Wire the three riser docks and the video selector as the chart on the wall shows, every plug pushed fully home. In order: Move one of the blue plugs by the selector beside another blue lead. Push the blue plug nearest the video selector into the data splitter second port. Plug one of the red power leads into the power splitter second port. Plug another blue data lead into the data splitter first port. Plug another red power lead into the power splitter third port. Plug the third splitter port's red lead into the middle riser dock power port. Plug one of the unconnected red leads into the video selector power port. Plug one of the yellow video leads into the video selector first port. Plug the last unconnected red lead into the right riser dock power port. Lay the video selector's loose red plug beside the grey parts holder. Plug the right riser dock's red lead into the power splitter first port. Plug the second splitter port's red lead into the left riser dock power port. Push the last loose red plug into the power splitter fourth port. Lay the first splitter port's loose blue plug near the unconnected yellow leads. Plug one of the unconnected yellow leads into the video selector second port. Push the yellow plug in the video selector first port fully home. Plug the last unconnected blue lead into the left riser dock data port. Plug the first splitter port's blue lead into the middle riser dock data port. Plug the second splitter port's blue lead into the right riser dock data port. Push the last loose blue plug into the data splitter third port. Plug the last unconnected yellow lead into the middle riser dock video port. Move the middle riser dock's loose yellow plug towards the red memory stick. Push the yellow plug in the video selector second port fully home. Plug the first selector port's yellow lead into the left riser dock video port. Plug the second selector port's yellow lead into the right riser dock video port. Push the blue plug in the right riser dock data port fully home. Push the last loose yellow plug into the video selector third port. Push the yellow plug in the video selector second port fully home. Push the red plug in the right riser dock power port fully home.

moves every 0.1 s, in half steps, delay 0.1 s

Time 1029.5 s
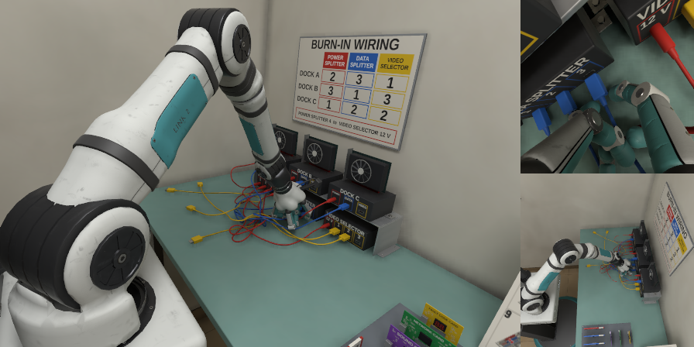C522 R541622468547582533432557453039t500528600i513496647m516522608r484522608l487496647e481497383

Rl510503496
Ri490503496l513504493
Ri486504493l516505491
Ri483504490l518504488
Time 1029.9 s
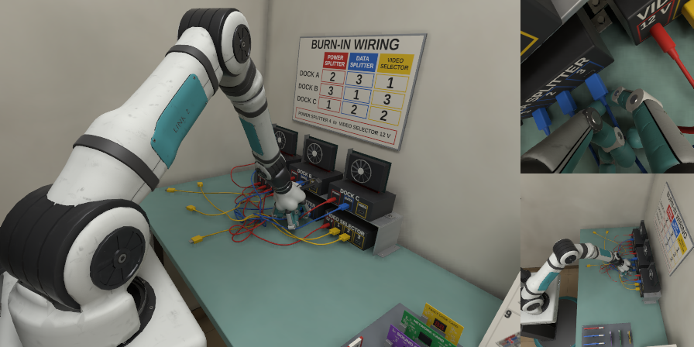C522 R541622468547582533432557453039t500528599i509498647m516522608r484522608l491498647e481497383

Ri481503488l519503487
Ri480502487l520502487
Ri480501487l520501487
hold
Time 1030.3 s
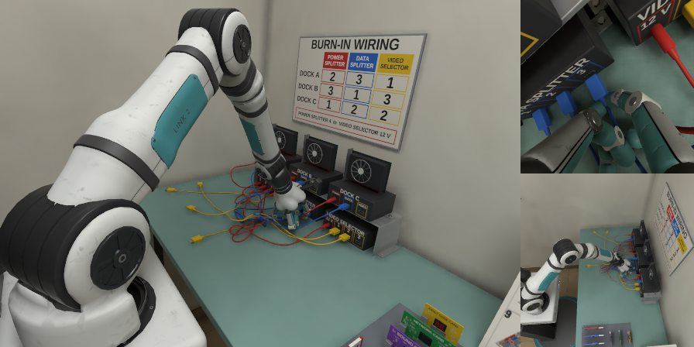C522 R541622468547582533432557453039t500528600i508499647m516522608r484522608l492499647e481497383

hold
R502496502
R506496504
R510494505
R513494507i493498496l507498495
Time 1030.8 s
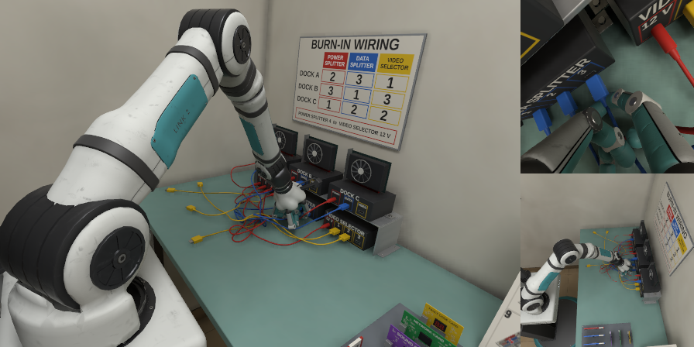C522 R541622468547582533432557453039t500528599i508500646m516522608r484522608l492500646e481497384

R513494507i490496494l511496493
R515494509i487492492l514492492
R515494509i485490491l517491491
R517492511i483491491l519492490
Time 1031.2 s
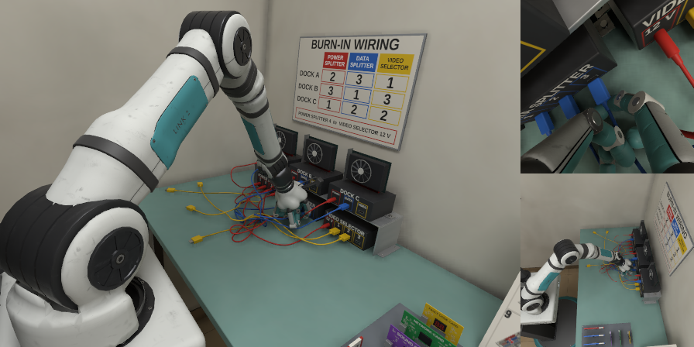C522 R542622469546582532432557453039t500528600i508503644m516522608r484522608l492503644e482498384

Ri482491492l519491491
hold
hold
hold
